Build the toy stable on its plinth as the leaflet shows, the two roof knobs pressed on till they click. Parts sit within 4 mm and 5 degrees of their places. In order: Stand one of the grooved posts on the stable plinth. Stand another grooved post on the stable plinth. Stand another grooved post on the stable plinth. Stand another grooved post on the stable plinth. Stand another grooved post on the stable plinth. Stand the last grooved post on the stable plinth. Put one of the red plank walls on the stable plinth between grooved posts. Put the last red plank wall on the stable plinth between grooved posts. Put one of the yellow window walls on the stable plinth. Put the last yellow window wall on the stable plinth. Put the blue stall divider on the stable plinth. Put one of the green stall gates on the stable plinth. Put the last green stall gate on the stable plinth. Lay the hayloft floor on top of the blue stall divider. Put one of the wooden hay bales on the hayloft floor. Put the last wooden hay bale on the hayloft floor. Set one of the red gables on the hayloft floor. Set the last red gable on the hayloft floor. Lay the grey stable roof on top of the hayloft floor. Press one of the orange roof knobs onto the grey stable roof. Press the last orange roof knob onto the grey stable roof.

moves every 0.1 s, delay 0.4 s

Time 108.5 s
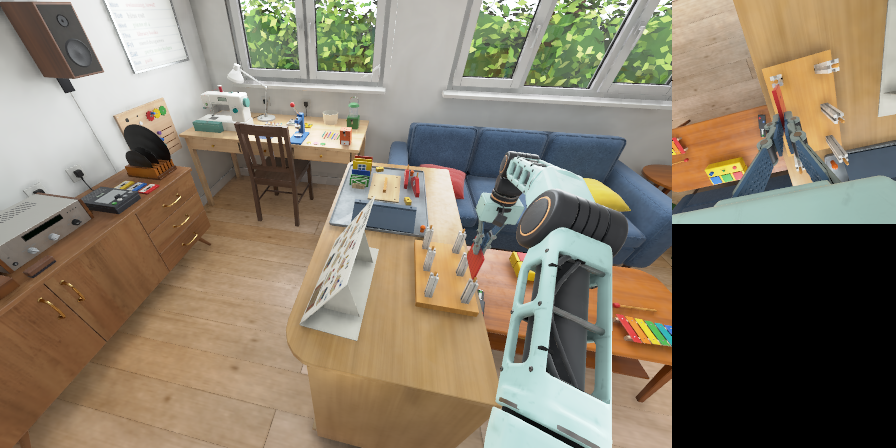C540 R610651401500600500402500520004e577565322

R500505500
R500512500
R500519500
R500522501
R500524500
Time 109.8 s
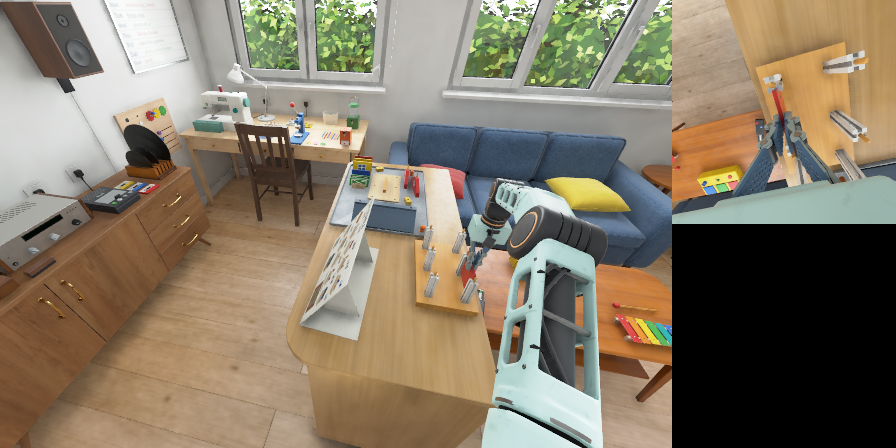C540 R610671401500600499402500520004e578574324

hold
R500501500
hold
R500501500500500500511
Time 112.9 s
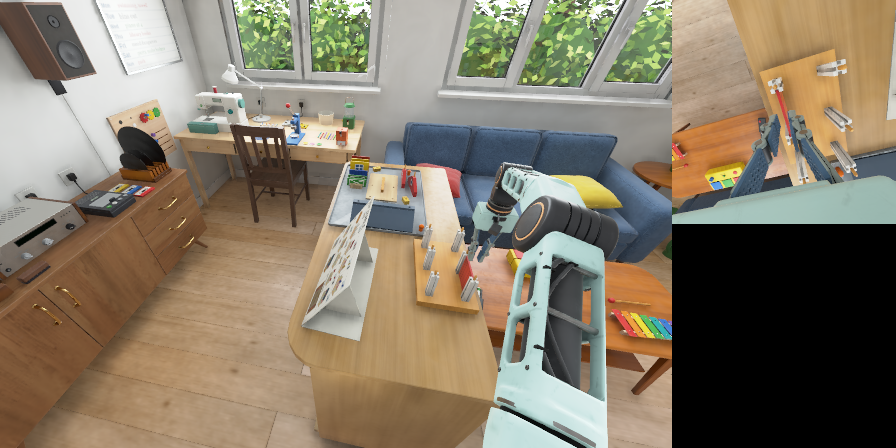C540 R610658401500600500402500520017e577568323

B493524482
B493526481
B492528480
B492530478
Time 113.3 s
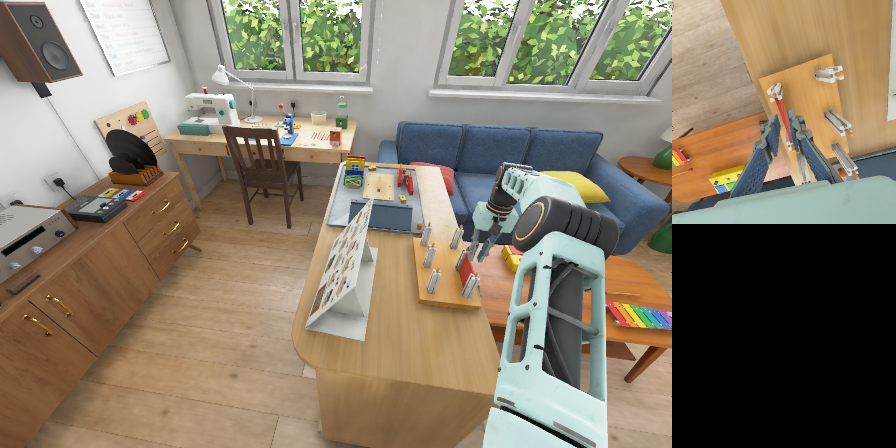C540 R610658401500600500402500520017e578568323

B492531477
B491533476
B491534475
B490535474
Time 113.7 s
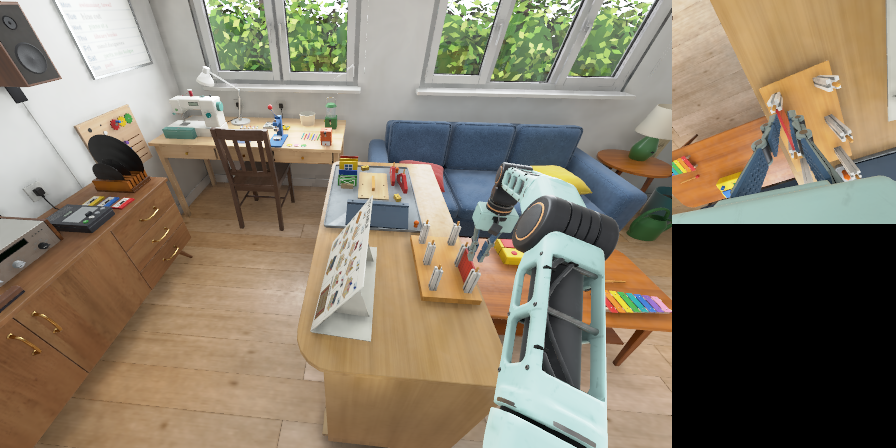C540 R610658401500600500402500520017e578568323

B490536474
B490538473
B490538472
B490539471
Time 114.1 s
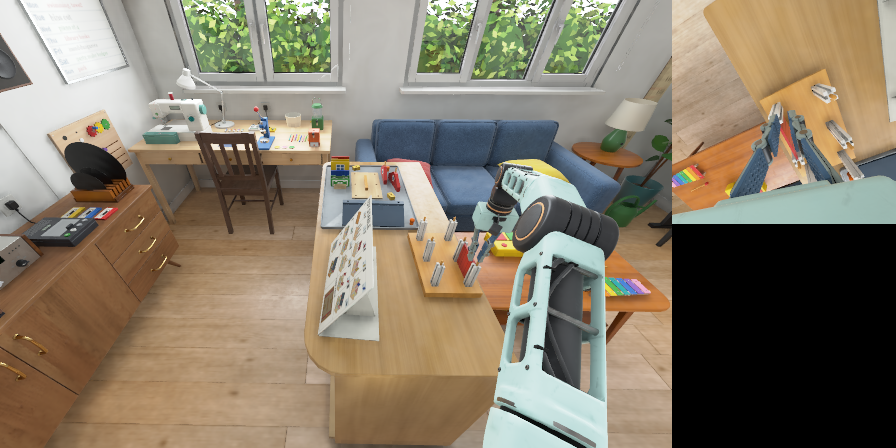C540 R610658401500600500402500520017e578568323

B490539471
B490540471
B489540470
B489540470
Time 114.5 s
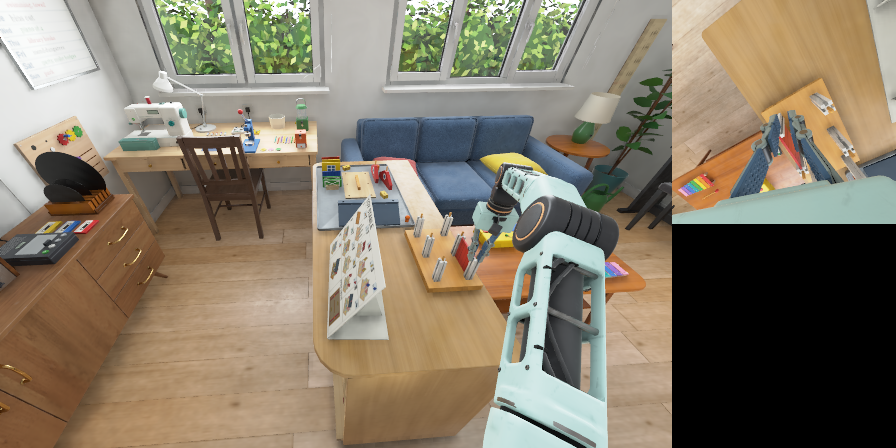C540 R610658401500600500402500520017e579568323

B489540471
B490540471
B490540470
B489540470
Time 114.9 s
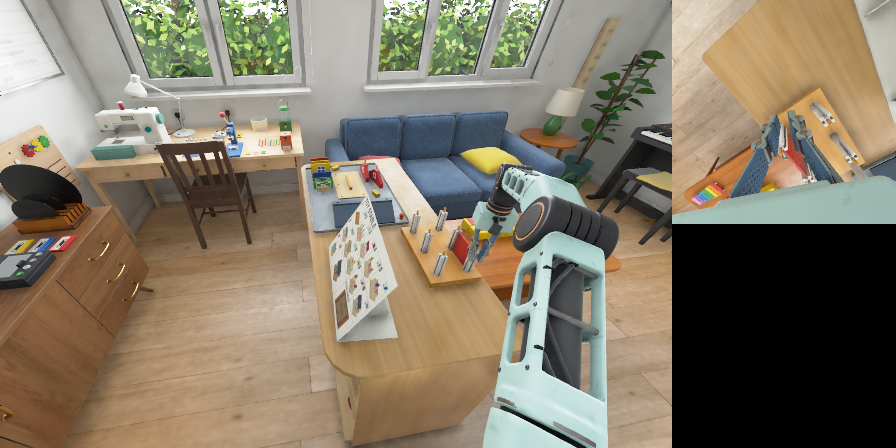C540 R610658401500600500402500520017e579568323

B489540471
B490539472
B490537473
B490537473
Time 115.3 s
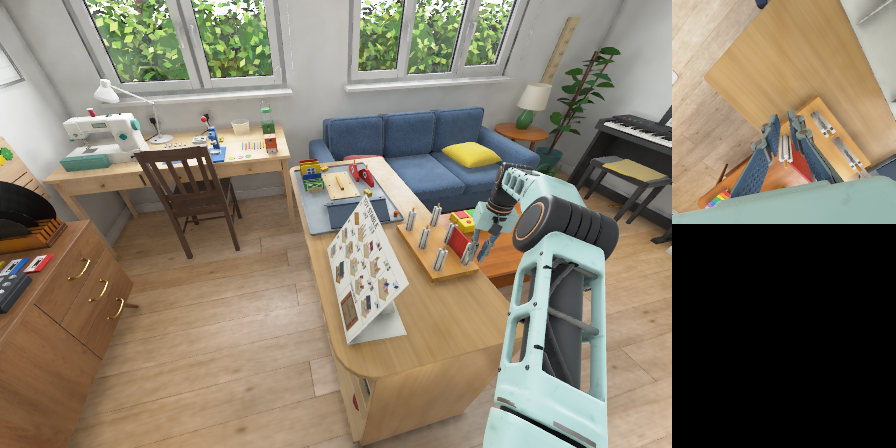C540 R610658401500600500402500520017e577568323

B490536473
B491535474
B491533476
B491532477
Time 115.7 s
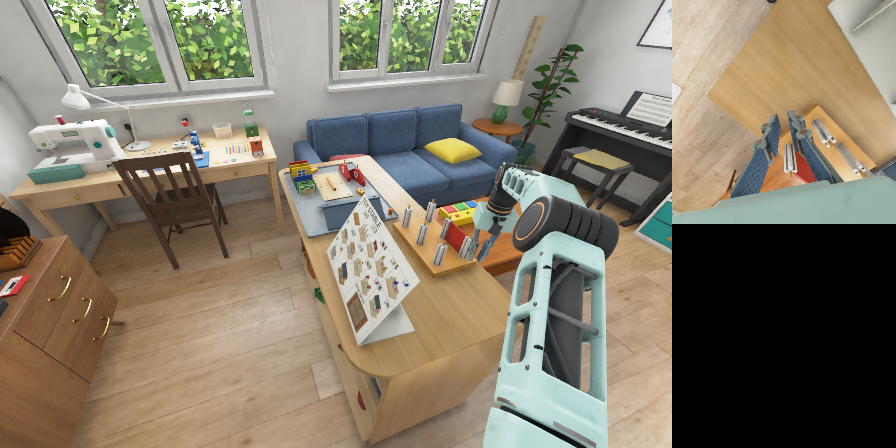C540 R610658401500600500402500520017e578568323

B492530478
B492528479
B493527480
B493525481
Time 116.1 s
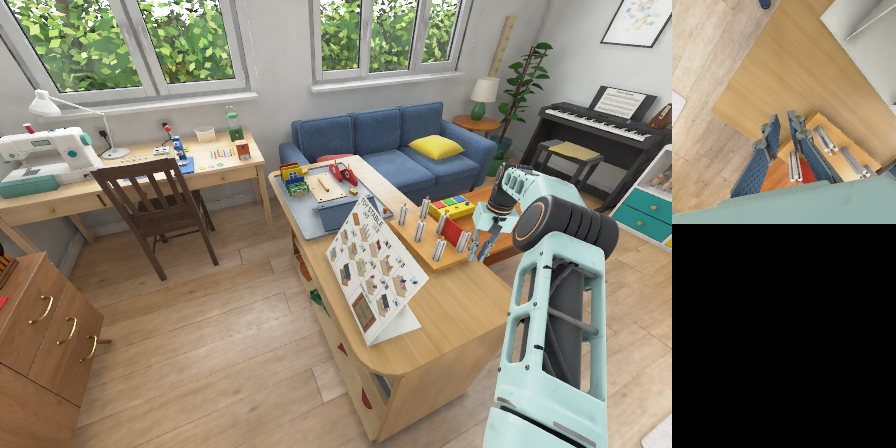C540 R610658401500600500402500520017e578568323

B494524483
B494521484
B495519486
B495517488
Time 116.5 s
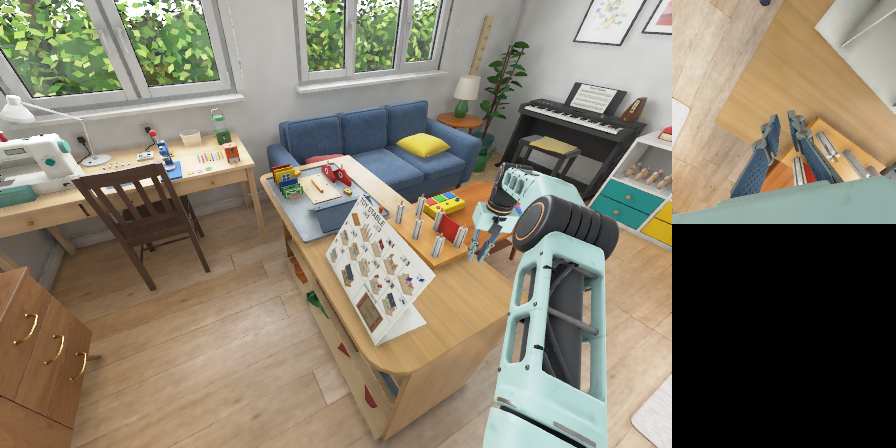C540 R610658401500600500402500520017e578568323

B496515489
B496513490
B497510492
B498508494
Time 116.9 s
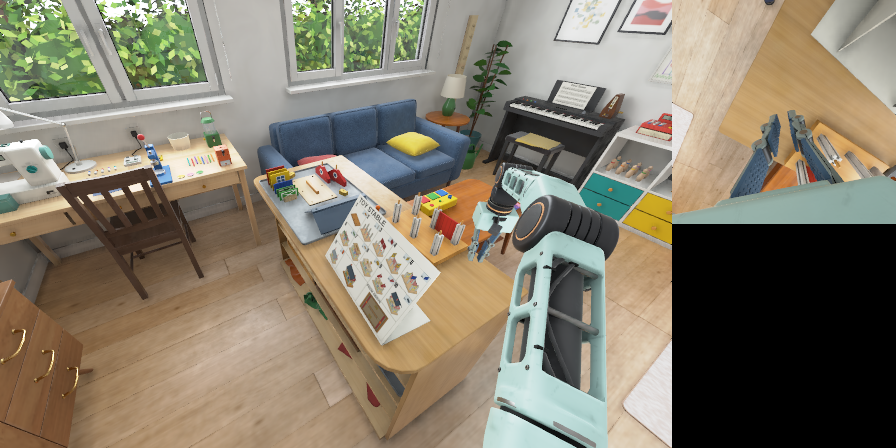C540 R610658401500600500402500520017e578568323

B498506496
hold
hold
hold
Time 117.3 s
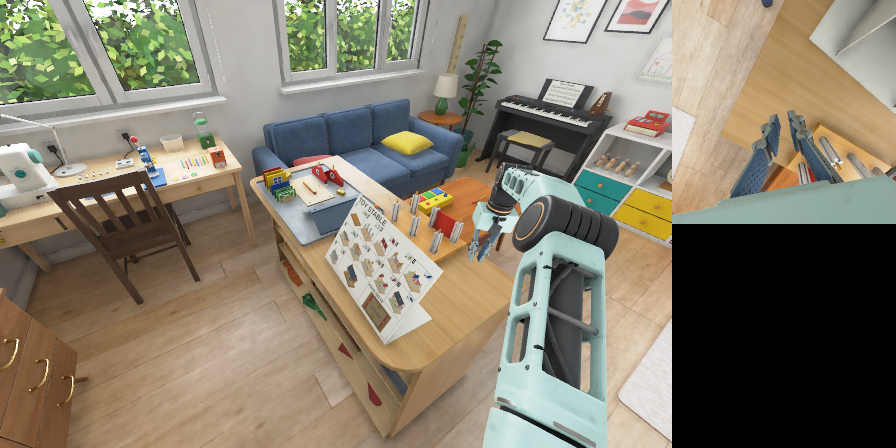C540 R610658401500600500402500520017e577568323

hold
hold
hold
B500501499
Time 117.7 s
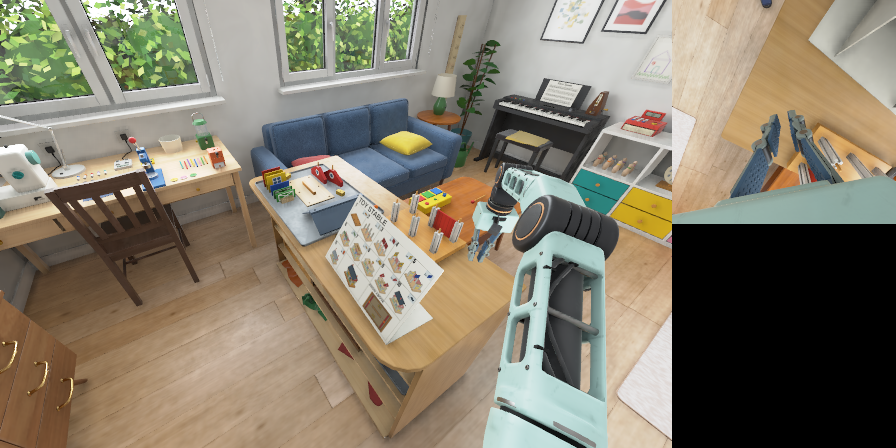C540 R610658401500600500402500520017e577568323

B501503498
B502505497
B502507496
B503509495
B504510494
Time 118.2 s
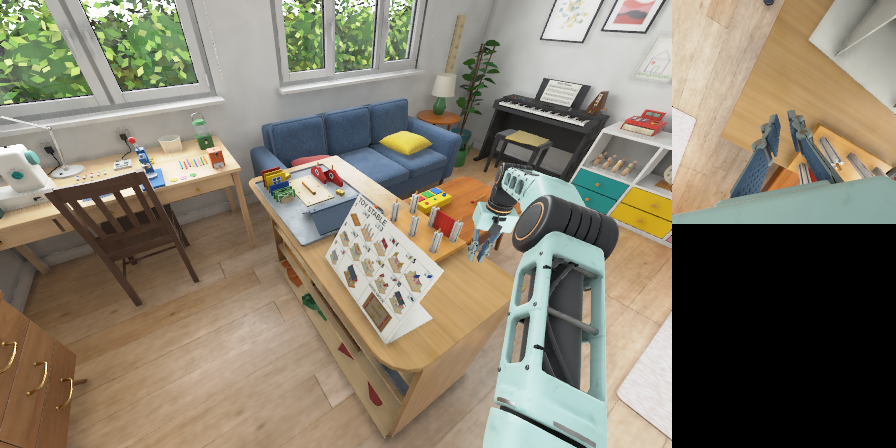C540 R610658401500600500402500520017e577568323

B504512494
B504514493
B505516491
B506517489
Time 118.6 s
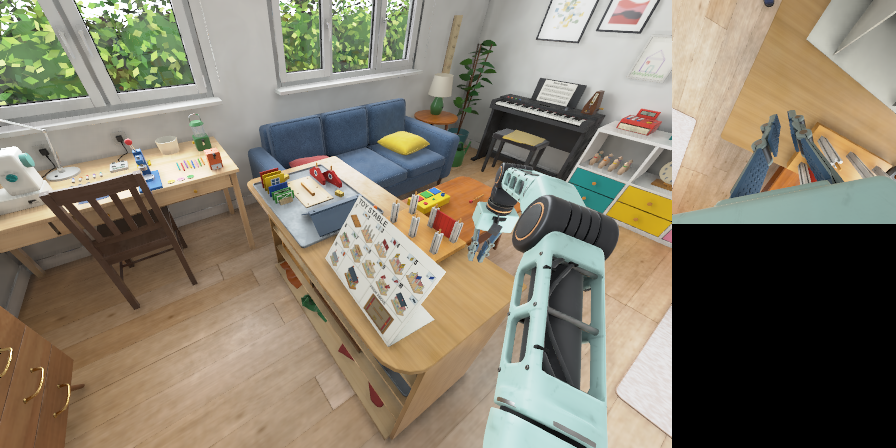C540 R610658401500600500402500520017e577568323

B507519489
B507521488
B508523487
B508523487
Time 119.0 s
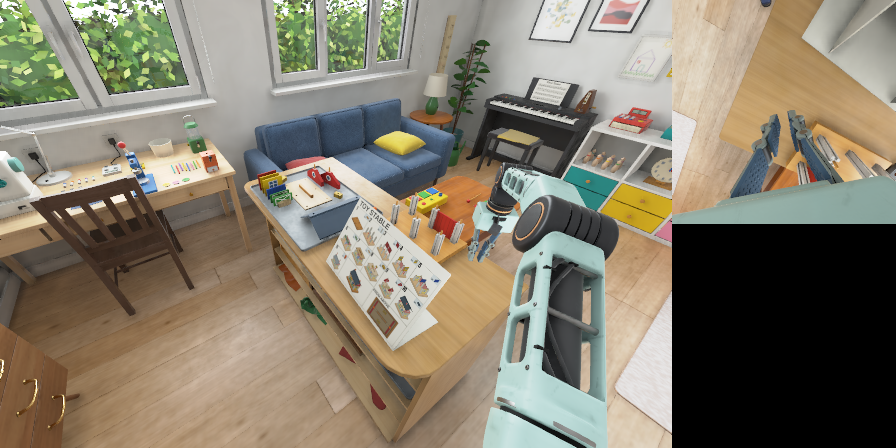C540 R610658401500600500402500520017e578568322

B509525486
B509527485
B510528483
B510529483
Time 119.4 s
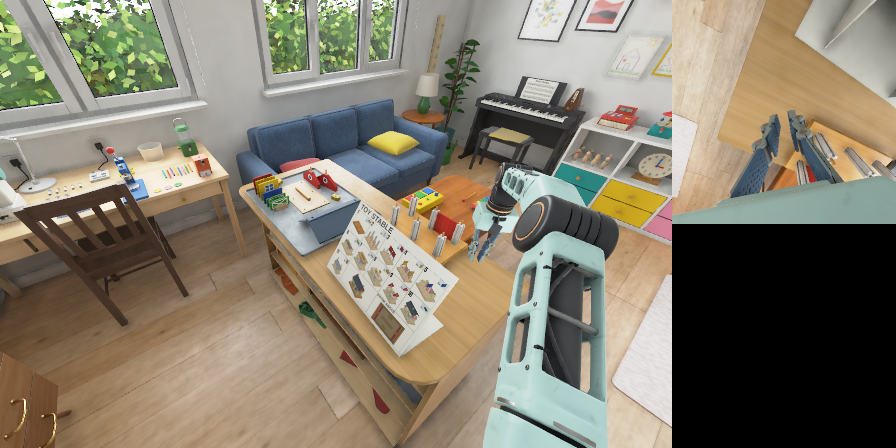C540 R610658401500600500402500520017e578568322

B511531482
B511532482
B512533481
B512534481
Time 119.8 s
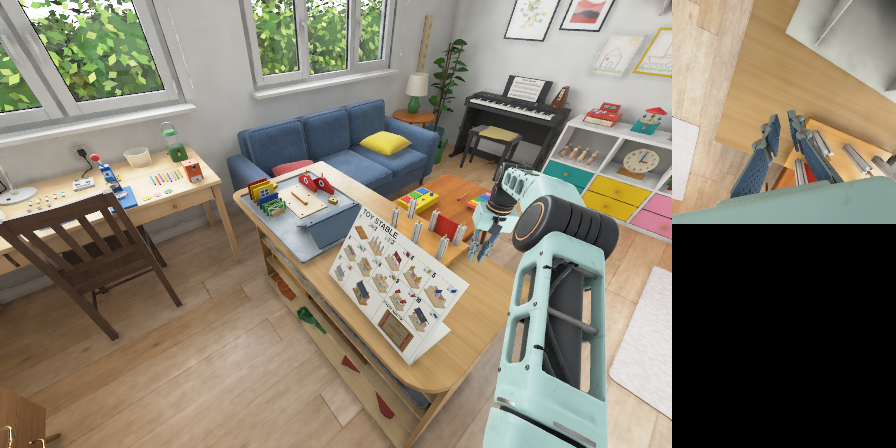C540 R610658401500600500402500520017e578568322

B512535480
B512535480
B513536479
B514537478
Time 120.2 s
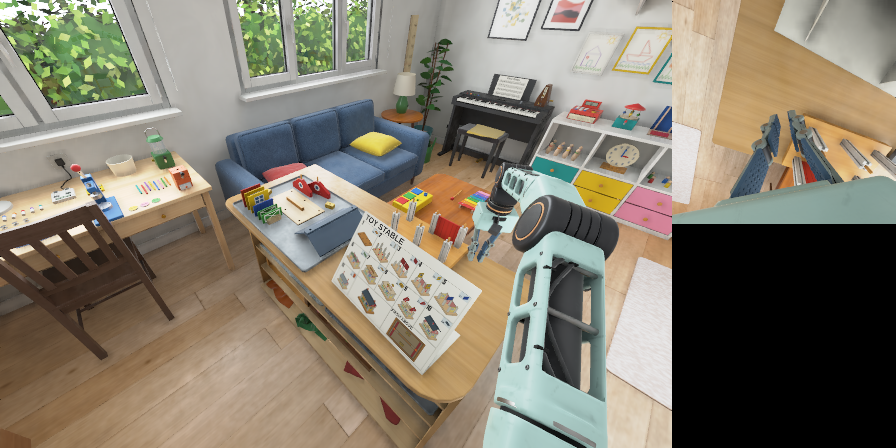C540 R610658401500600500402500520017e578568322

B514538478
B514539478
B513539478
B514539477
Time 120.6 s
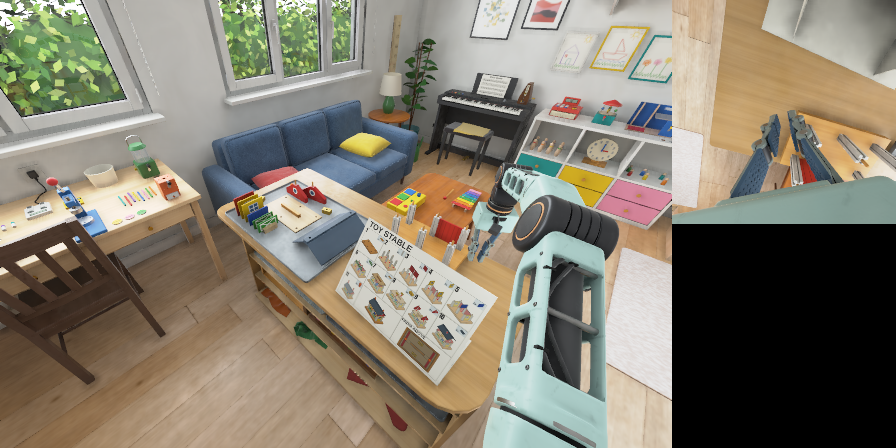C540 R610658401500600500402500520017e578568322

B514540477
B514540477
B514541477
B515540477
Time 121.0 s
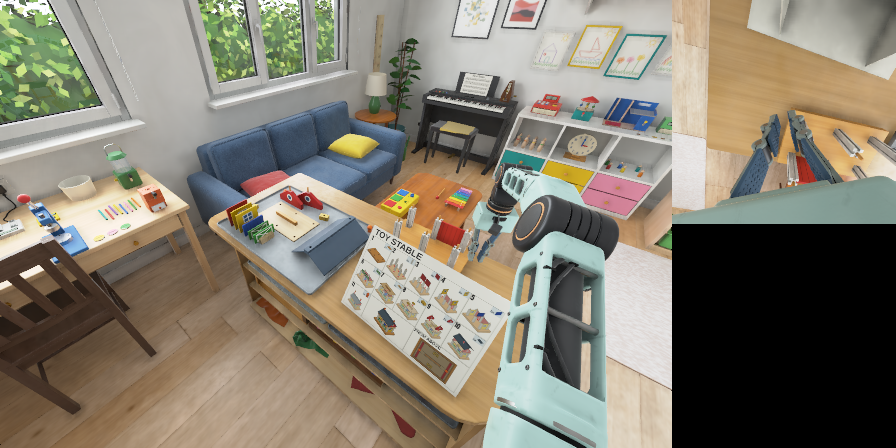C540 R610658401500600500402500520017e578568322

B515540476
B514540477
B514541477
B514540477
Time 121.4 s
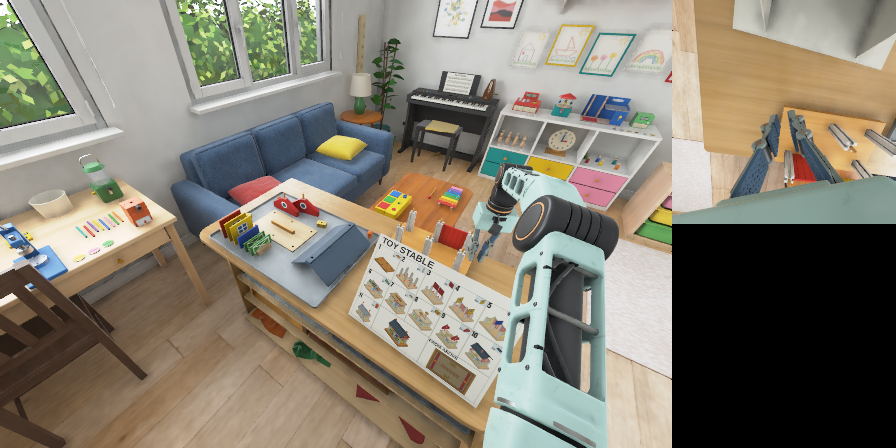C540 R610658401500600500402500520017e578568322

B514539477
B514539477
B514539478
B514539478
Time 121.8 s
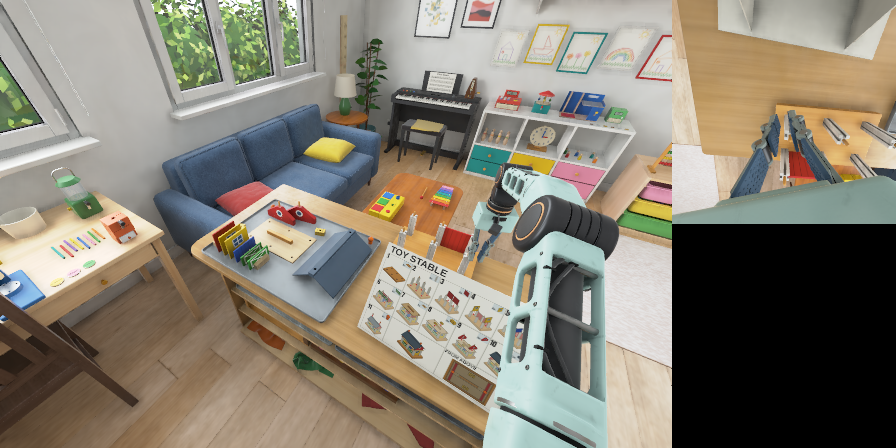C540 R610658401500600500402500520017e579568322

B513537479
B513536479
B512536479
B512535480
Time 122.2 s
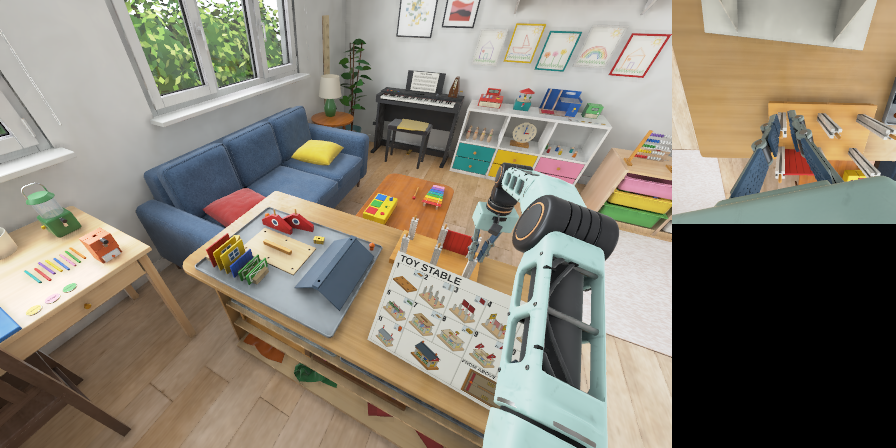C540 R610658401500600500402500520017e578568322

B512534481
B512533481
B511532481
B511531482
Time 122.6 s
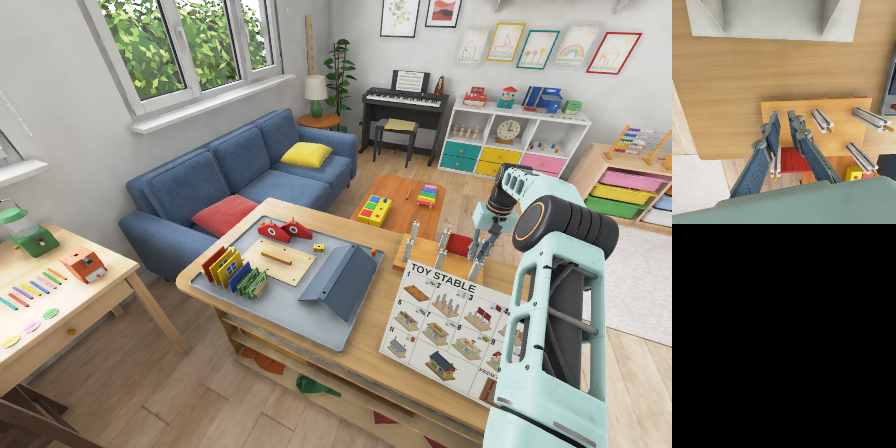C540 R610658401500600500402500520017e578568322

B510529483
B510528484
B509527485
B509525486
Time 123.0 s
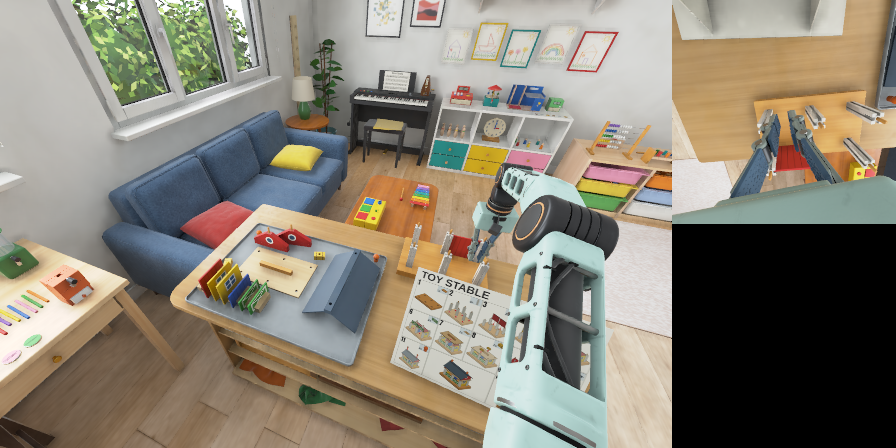C540 R610658401500600500402500520017e578568322

B508523486
B508522487
B507521488
B507520489
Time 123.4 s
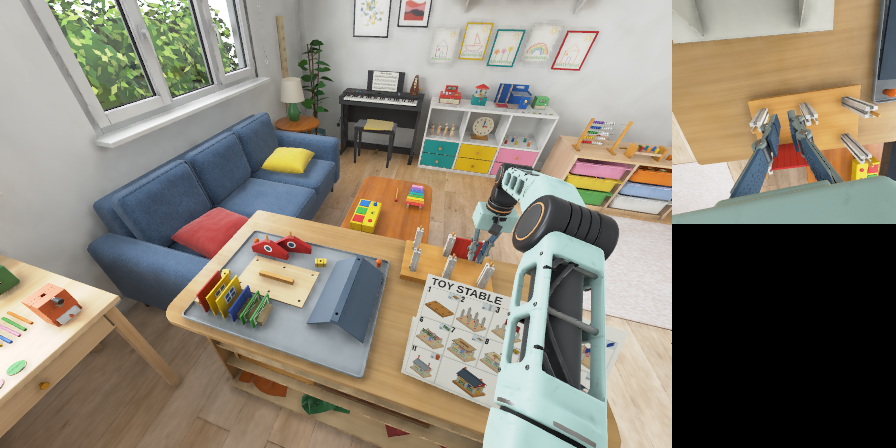C540 R610658401500600500402500520017e578568322

B506518490
B505515491
B505513492
B504512493
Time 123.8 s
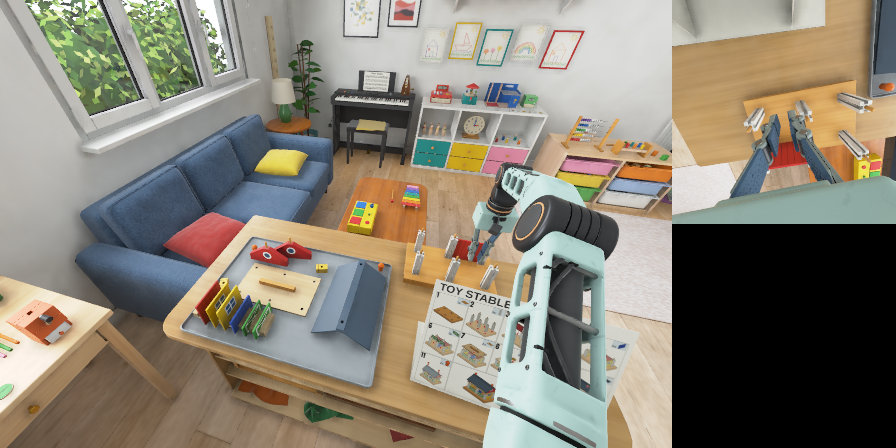C540 R610658401500600500402500520017e578568322

B504511494
B503509495
B502507496
B501505497
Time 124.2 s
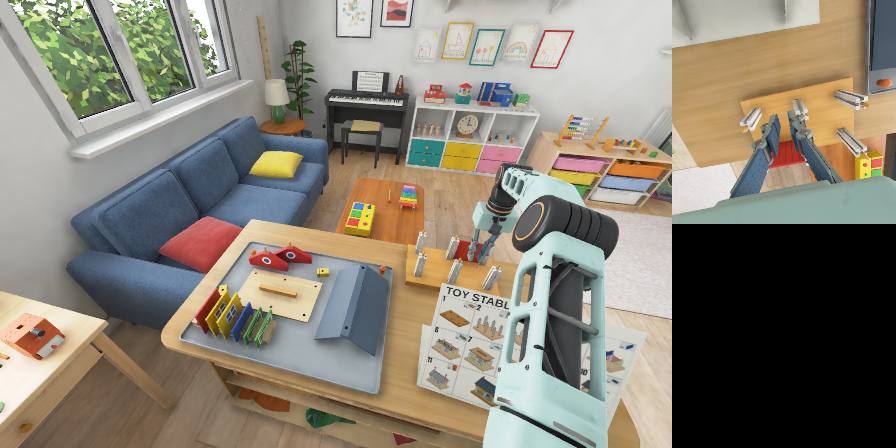C540 R610658401500600500402500520017e577568323

B501503498
hold
hold
hold
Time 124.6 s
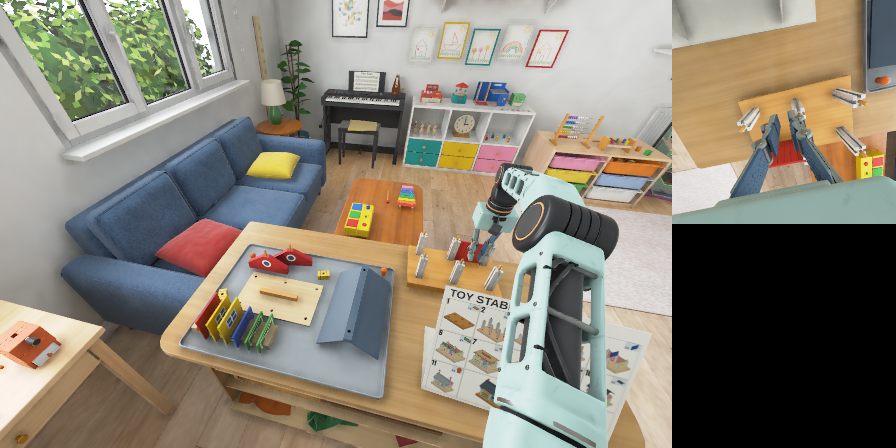C540 R610658401500600500402500520017e577568323

R499493500
R495485499
R482479497
R468477494
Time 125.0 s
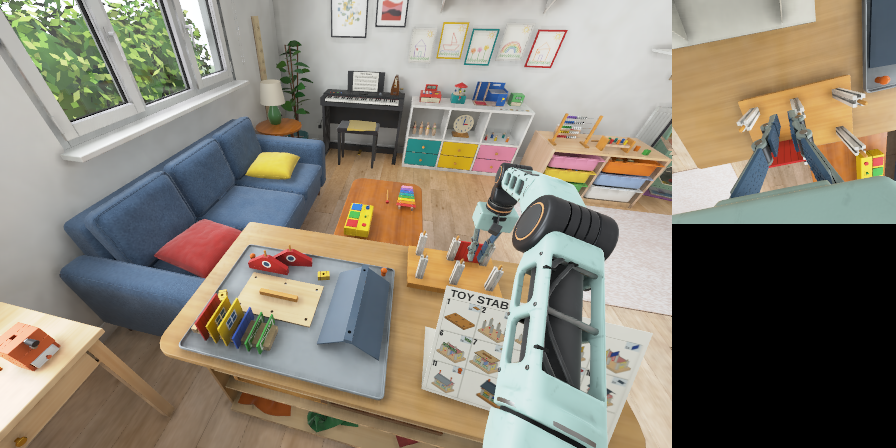C540 R610658401500600500402500520017e577568323

R456484492
R449494491501500500500
R446500491502500500500
R446502491503500499500
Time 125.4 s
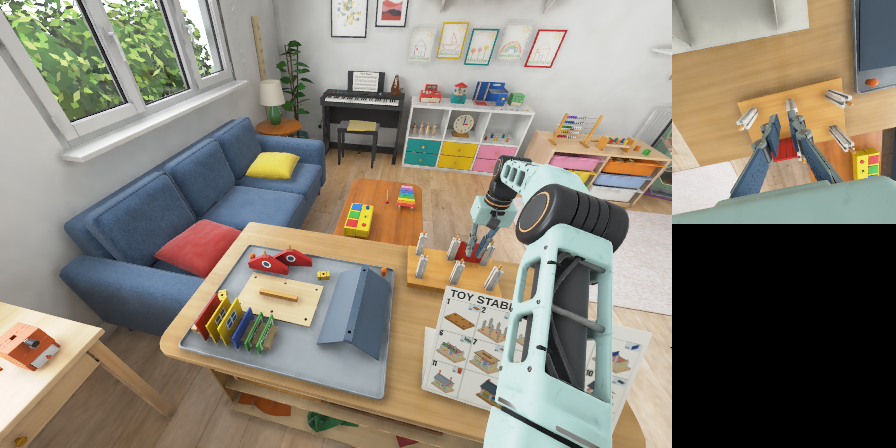C540 R604651400500600500402500520017e575563321

R446502490504501499500
R446502490504501500500
R447502490504500500500
R447502491503500500500
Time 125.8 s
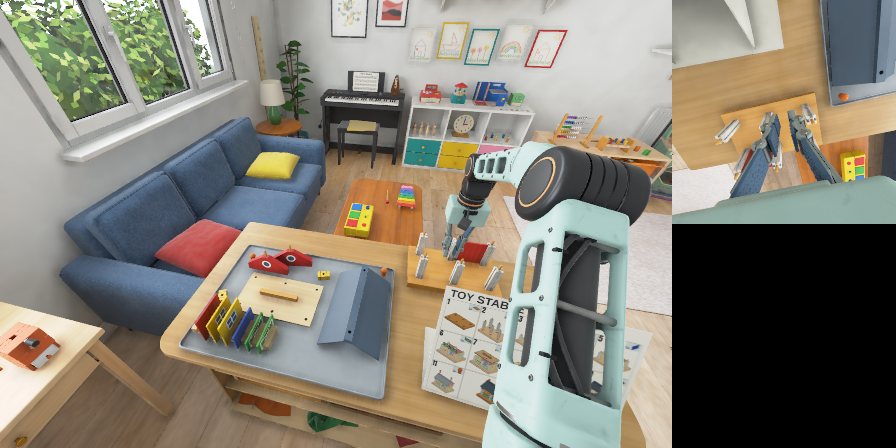C540 R582649397501600503402500520017e566547317

R447502491503500499500
R446502491504500499500
R447502490504500500500
R447502490504500500500
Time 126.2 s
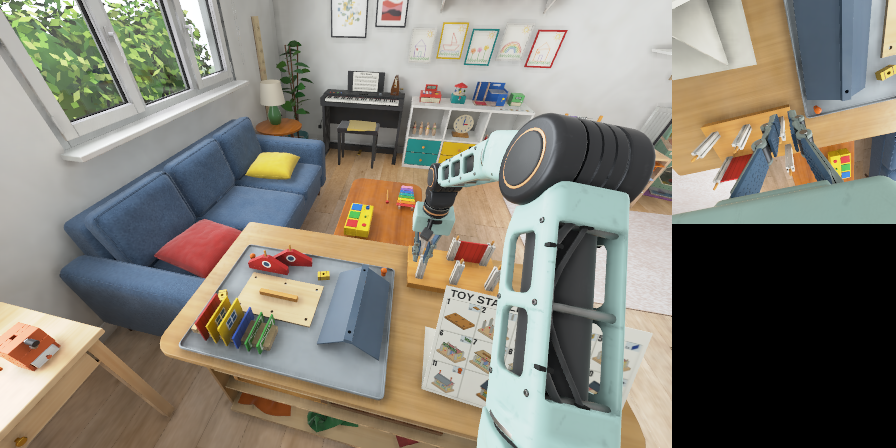C540 R559650392502600509402500521017e554536312

R446503491504500499500
R446503491504500499500
R447502491504500499500e473497495
R447502491503500499500
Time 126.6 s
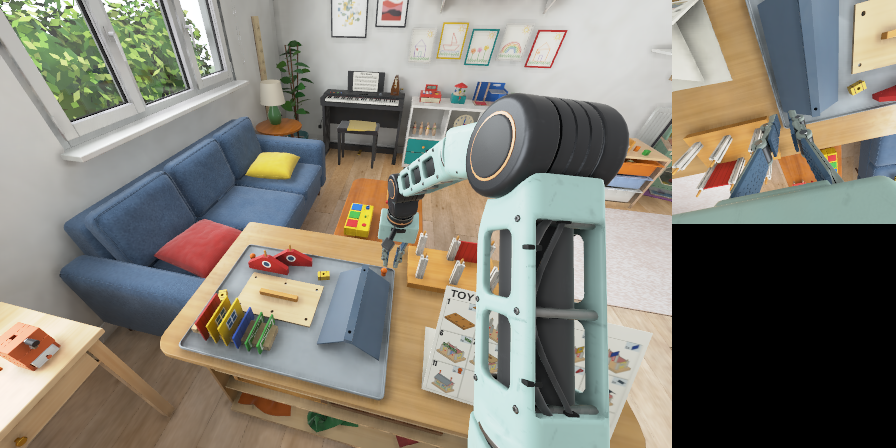C540 R535651388503599515402500521017e542531309

R446503491504500500500
R446503491504501500500
R446502490504501499500
R446502491504500499500
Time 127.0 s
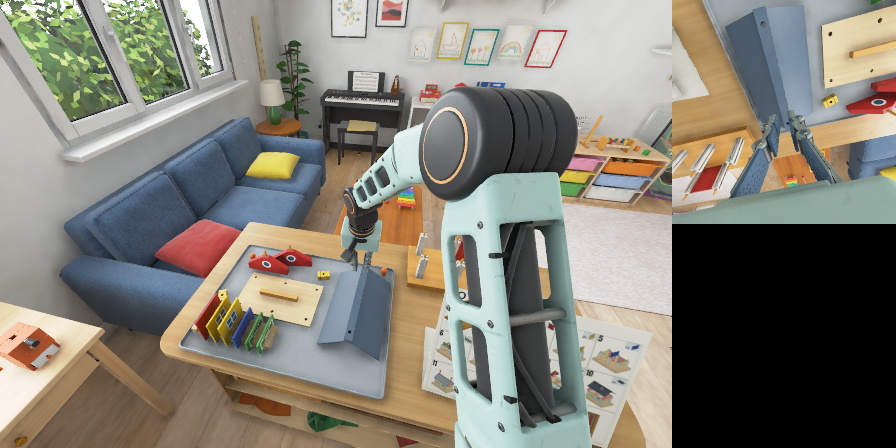C540 R512652385505598521402501522017e529528306

R447503491504500499500
R448503491504500499500
R446503491504500499500
R447503491504500499500
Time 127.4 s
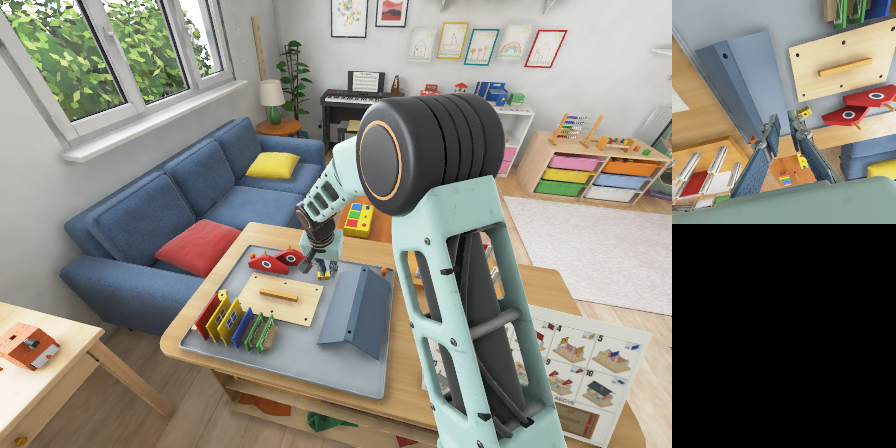C540 R488654380506596527403500523017e515529303

R447502491
R446502491
R446503491
R446504490
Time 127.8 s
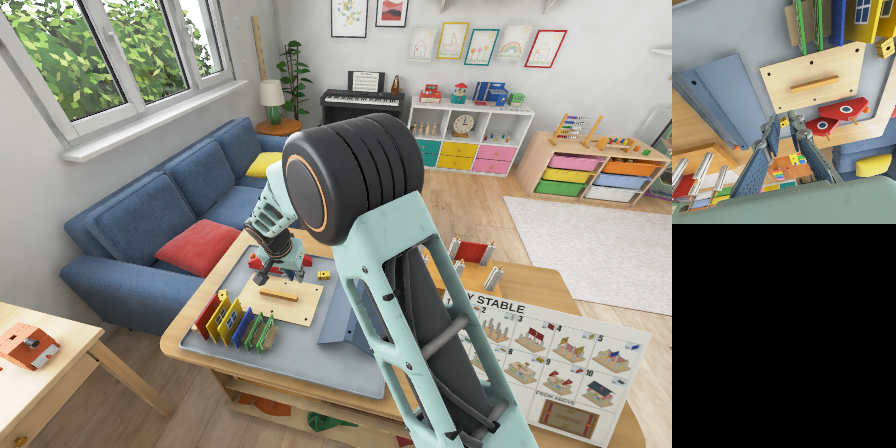C540 R461655376508594533403501523017e496534299

R446503490
R447503491
R446503491
R446505491
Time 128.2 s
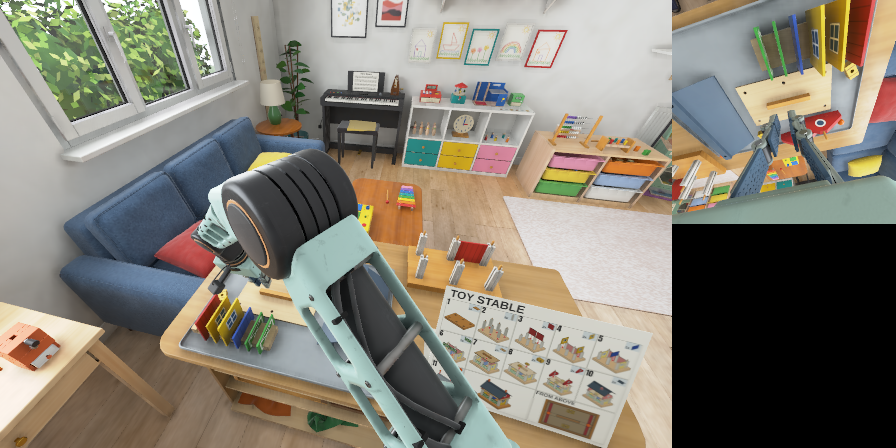C540 R437656372508594533403501523017e483542297

R450510492
R454516492
R467523494
R481526497
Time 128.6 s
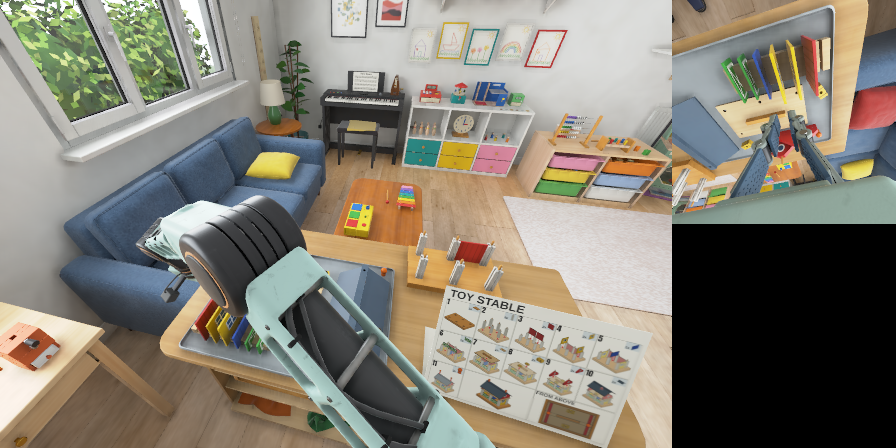C540 R417657368509594533403501523017e474552297

R493520500501500501500
R498512501
R500505501
R500502500
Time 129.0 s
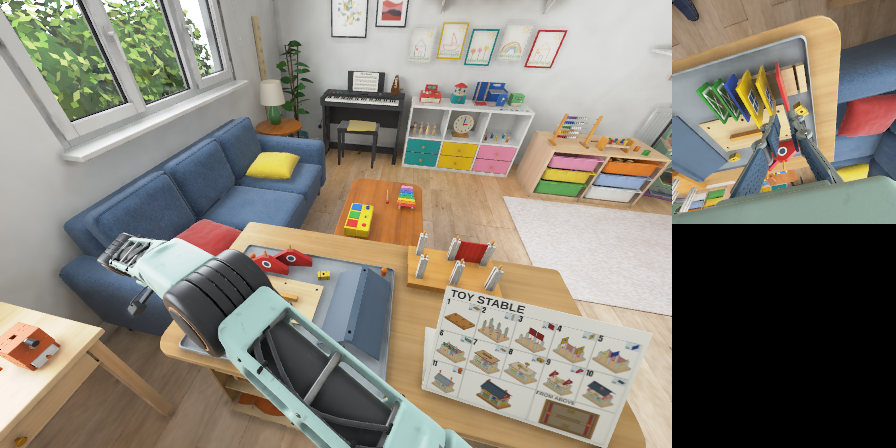C540 R400665365509594533403501523017e464570296

hold
hold
R500505500
R501511500
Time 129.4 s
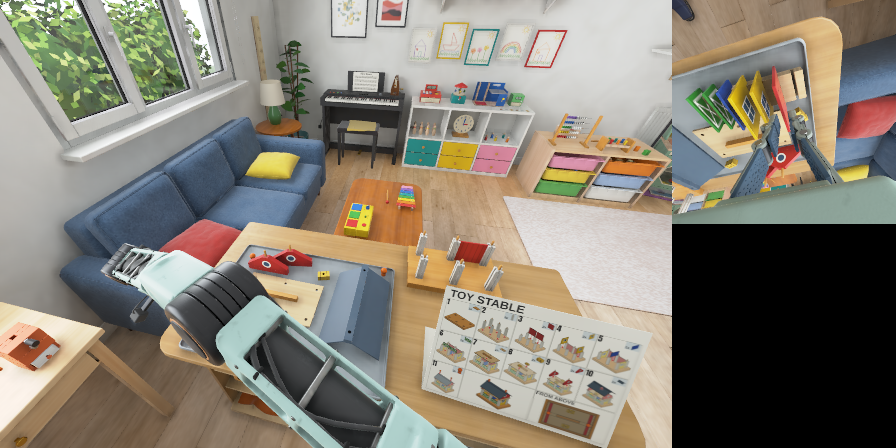C540 R399670365508594533403500523017e462576296

R501518500
R500520500
R500516500
R500510500
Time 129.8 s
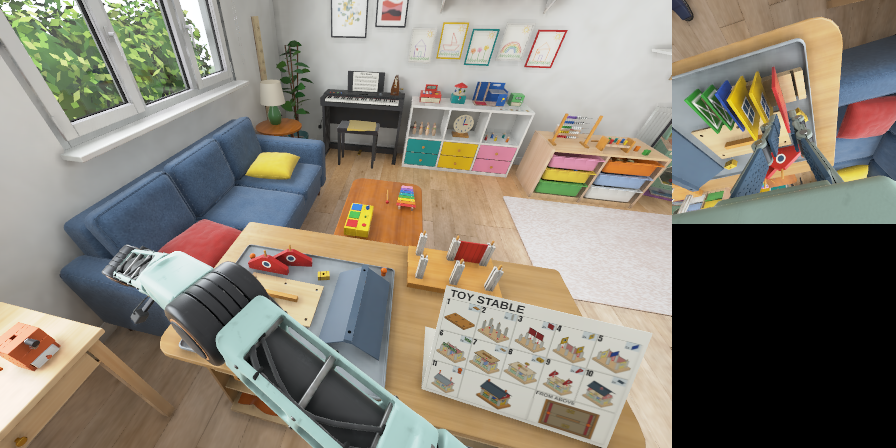C540 R399671365508594534403500523017e462576296

R500504500
hold
R500500500500500500483
hold
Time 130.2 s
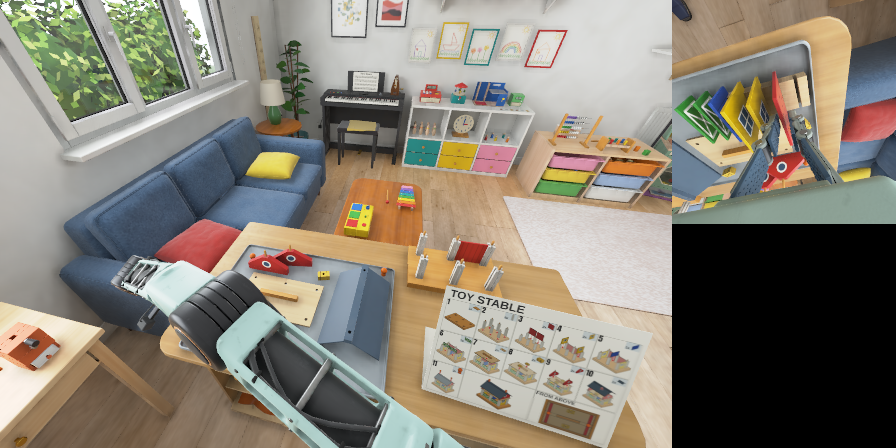C540 R399679365508594533403500523017e461580296

hold
hold
hold
hold
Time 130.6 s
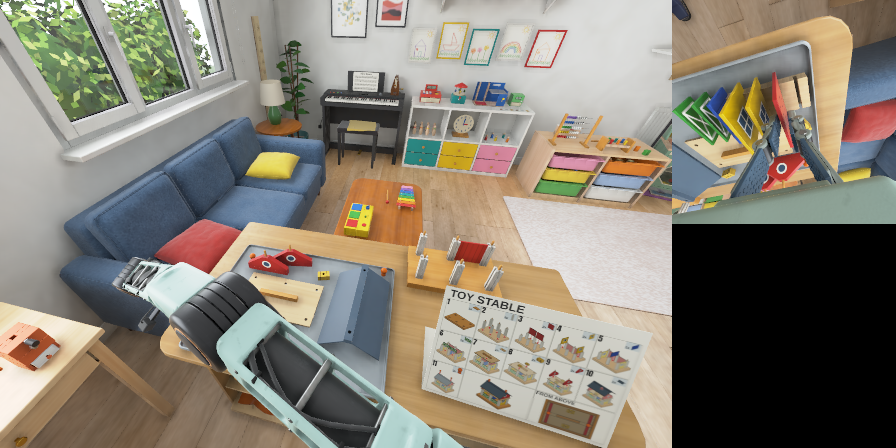C540 R399679365508594534403500523011e461581297

hold
hold
R500492500
R500483501
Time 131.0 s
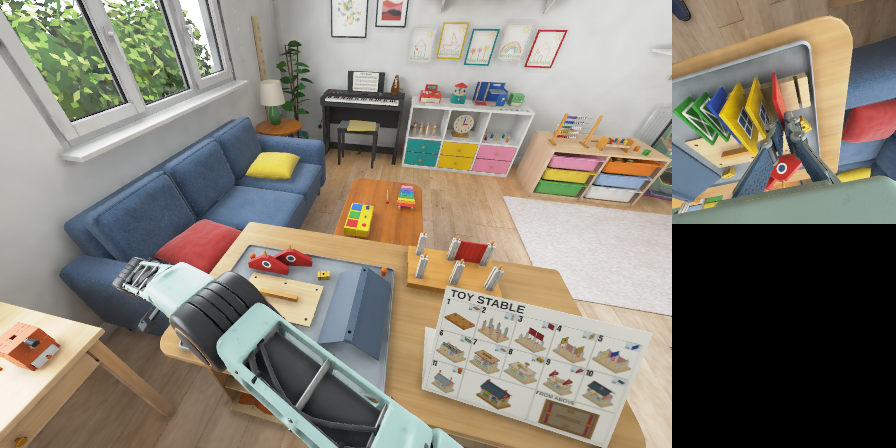C540 R399679365508594534403500523004e461581297

R500470501
R500460500
R504453501
R511453503
R522459508e519464504
